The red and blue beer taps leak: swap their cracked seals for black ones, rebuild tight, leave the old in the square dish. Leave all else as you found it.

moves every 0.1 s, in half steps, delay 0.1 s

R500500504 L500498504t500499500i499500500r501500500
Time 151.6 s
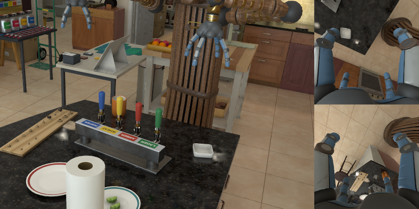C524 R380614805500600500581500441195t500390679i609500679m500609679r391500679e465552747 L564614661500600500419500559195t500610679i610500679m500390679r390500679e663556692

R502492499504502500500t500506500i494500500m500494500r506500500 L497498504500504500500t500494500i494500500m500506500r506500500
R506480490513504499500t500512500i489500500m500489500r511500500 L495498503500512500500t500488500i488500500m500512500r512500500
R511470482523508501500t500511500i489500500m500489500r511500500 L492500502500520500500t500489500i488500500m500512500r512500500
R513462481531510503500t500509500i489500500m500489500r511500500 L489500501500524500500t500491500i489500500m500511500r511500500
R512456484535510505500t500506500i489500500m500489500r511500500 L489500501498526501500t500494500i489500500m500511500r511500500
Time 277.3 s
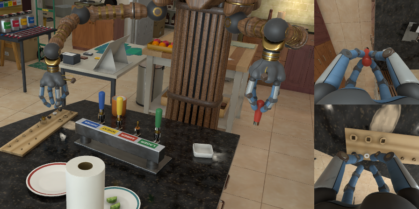C524 R376693678500600500417500444034t500473679i527500679m500527679r473500679e392595779 L602625553500600500408500461022t500521678i521501679m500480678r479500678e655576642

R503390501500496500500 Lt498487493
R501390502 Lt498487493
R506392498499496498500 Lt498487493
R518396490501494497500 Lt498487493
R536406480502490499500 Lt498487493
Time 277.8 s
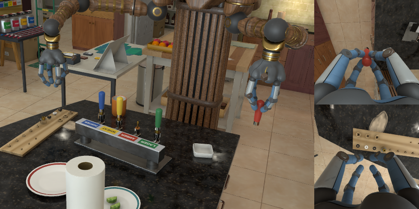C524 R377663678500600499419500441034t500473679i527500679m500527679r473500679e391578782 L602625553500600500408500461022t500521678i521501679m500480678r479500678e655576642

R554426466500488500500 Lt498487493
R570446456500486500500 Lt498487493
R584466448500484500500 Lt498487493
R591480443502484499500 Lt498487493
R591486443500484500500 Lt498487493
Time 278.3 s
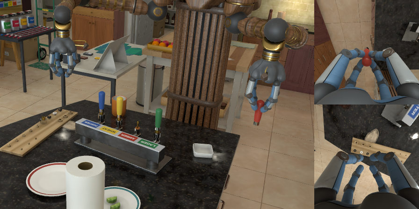C524 R395647666500600500428500431034t500473679i527500679m500527679r473500679e393568773 L602625553500600500408500461022t500521678i521501679m500480678r479500678e655576642

R591488443500482500500 Lt498487493
R591490443499482498500 Lt498487493
R591488443499482498500 Lt498487493
R592488445498482501500 Lt498487493
R592488445498484501500 Lt498487493
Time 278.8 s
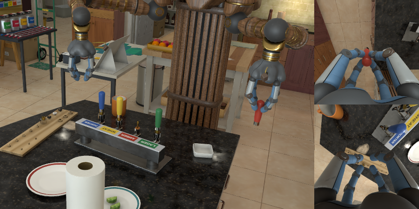C524 R420644650500600500440500420034t500473679i527500679m500527679r473500679e399567755 L602625553500600500408500461022t500521678i521501679m500480678r479500678e655576642

R591490443499484498500 Lt498487493
R591490443499482498500 Lt498487493
R590490446500482500500 Lt498487493
R590488446498482501500 Lt498487493
R589488444498484501500 Lt498487493
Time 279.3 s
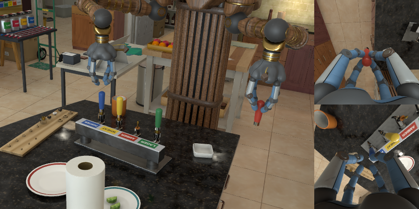C524 R446642633500600501454500411034t500473679i527500679m500527679r473500679e410566735 L602625553500600500408500461022t500521678i521501679m500480678r479500678e655576642

R589488444500484500500 Lt498487493
R592490445499482498500 Lt498487493
R590492446497482499500 Lt498487493
R590494446498482501500 Lt498487493
R586502447498484501500 Lt498487493
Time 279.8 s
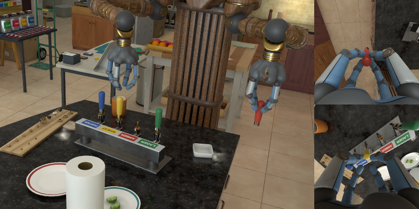C524 R471639617500600501470501405034t500473679i527500679m500527679r473500679e426566715 L602625553500600500408500461022t500521678i521501679m500480678r479500678e655576642

R576522455497486499500 Lt498487493
R560546464497488499500 Lt498487493
R541572476498490501500 Lt498487493
R524588488498492501500 Lt498487493
R510590497497494499500 Lt498487493
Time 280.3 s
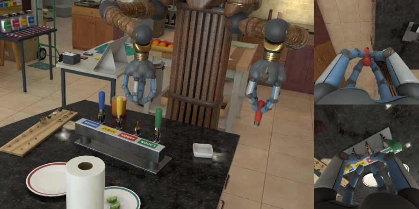C524 R489652606500600501482501402034t500473679i527500679m500527679r473500679e443573701 L602625553500600500408500461022t500521678i521501679m500480678r479500678e655576642

R499580503497496499500 Lt498487493
R497562505498496501500 Lt498487493
R499542504498496501500 Lt498487493
R501522504 Lt498487493
R499508504 Lt498487493
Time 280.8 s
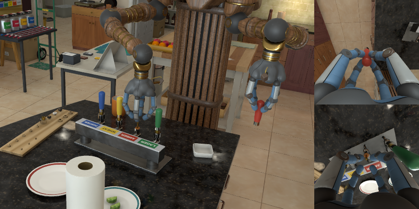C524 R489670605500600500486500401034t500473679i527500679m500527679r473500679e445584700 L602625553500600500408500461022t500521678i521501679m500480678r479500678e655576642

R499502504 Lt498487493
R497500503 Lt498487493
R497500503 Lt498487493
Lt498487493
Lt498487493
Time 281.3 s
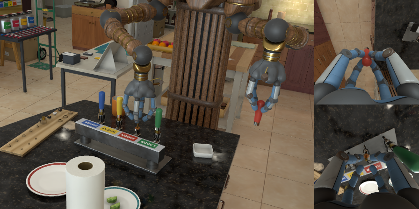C524 R489671605500600500486500401034t500473679i527500679m500527679r473500679e445584700 L602625553500600500408500461022t500521678i521501679m500480678r479500678e655576642

Lt498487493
Lt498487493
Lt498487493
Lt498487493
Lt498487493
R497498505 Lt498487493
Lt498487493
Lt498487493i485499492
R499498504 Lt498487493
Lt498487493
Lt498487493
R499506504 Lt498487493
R499516504 Lt498487493
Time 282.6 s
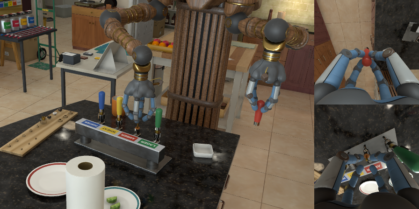C524 R489671605500600500486500401034t500473679i527500679m500527679r473500679e444584700 L602625553500600500408500461022t500521678i521501679m500480678r479500678e655576642

R499528504 Lt498487493
R499536504 Lt498487493
R499536503 Lt498487493
R501530502 Lt498487493
R501522504 Lt498487493
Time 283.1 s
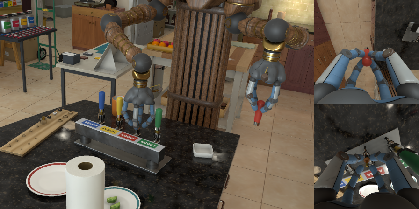C524 R489680605500600500486500401034t500473679i527500679m500527679r473500679e445589700 L602625553500600500408500461022t500521678i521501679m500480678r479500678e655576642

R499514504 Lt498487493
R499506504 Lt498487493
Lt498487493
Lt498487493
Lt498487493
Rt500501500i499500500m500499500r502500500 Lt498487493
Rt500504500i495500500m500495500r505500500 Lt498487493
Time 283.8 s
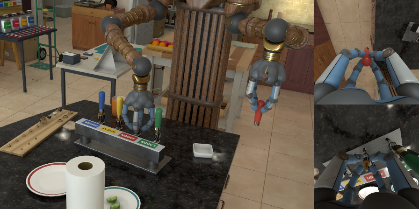C524 R489683605500600500486500401034t500473679i527500679m500527679r473500679e446591700 L602625553500600500408500461022t500521678i521501679m500480678r479500678e655576642

R497498503 Lt498487493
Rt500504500i495500500m500495500r505500500 Lt498487493
Rt500504500i495500500m500495500r505500500 Lt498487493
Rt500504500i495500500m500495500r505500500 Lt498487493
Rt500504500i495500500m500495500r506500500 Lt498487493
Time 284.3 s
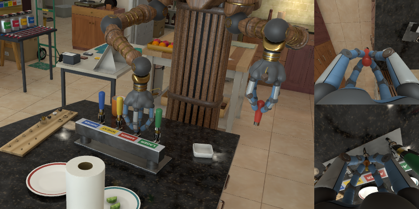C524 R489683605500600500486500401022t500479679i521500679m500521679r480500679e446591700 L602625553500600500408500461022t500521678i521501679m500480678r479500678e655576642

Rt500504501i495500500m500497500r506500500 Lt498487493
Rt500502500i500500499m500500499r501500499 Lt498487493i485498492
Rt500504497i492500495m500492495r508500495 Lt498487493
Rt500509494i484500491m500484491r516500490 Lt498487493
Rt500513491i478500487m500477487r522500486 Lt498487493
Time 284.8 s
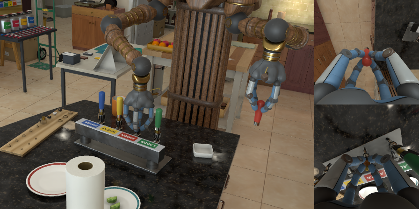C524 R489683605500600500486500401017t500482678i518500679m500519679r482500679e446591700 L602625553500600500408500461022t500521678i521501679m500480678r479500678e655576642

Rt500512493m500479488r521500487 Lt498487493
Ri480501488 Lt498487493
Lt498487493
Lt498487493
Lt498487493
R499498504500504500500 Lt498487493
R499496504500532500500 Lt498487493
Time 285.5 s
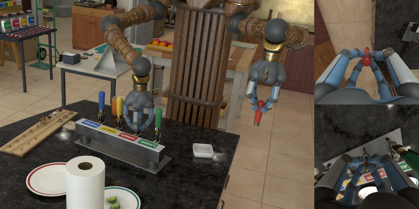C524 R489683605500600500486500401014t500483678i517499678m500517678r483500678e446591700 L602625553500600500408500461022t500521678i521501679m500480678r479500678e655576642

R499496504500570500500 Lt498487493
R499496504500590500500t500509495i483503490m499483491r518499490 Lt498487493
R499494504500594500500t500508496i485505492m497485492r515497492 Lt498487493
R501494504500596500500t500510495i482506490m495483491r516495491 Lt498487493
R499496504500596500500t500511494i480505489m496481489r519496489 Lt498487493
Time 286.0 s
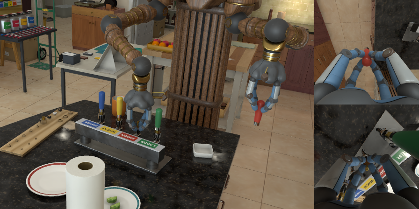C524 R489682605500600500431500428014t500483677i517498678m502517678r484502678e446590699 L602625553500600500408500461022t500521678i521501679m500480678r479500678e655576642

R499496504498594501500i480504488 Lt498487493
R499496503498594501500t500511493 Lt498487493
R499496503500594500500 Lt498487493
R499494504499594498500 Lt498487493
R499494504497594499500 Lt498487493
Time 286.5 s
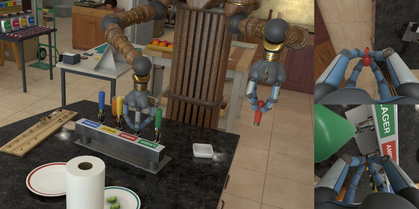C524 R489682605500600500401500511014t500484677i516500678m499517678r483500679e446590699 L602625553500600500408500461022t500521678i521501679m500480678r479500678e655576642

R499494504500594500500 Lt498487493
R499494504500594500500i481501489m500481489r520499488 Lt498487493
R499496504500594500500 Lt498487493
R499496504500594500500 Lt498487493
R499496504500594500500 Lt498487493m499520489
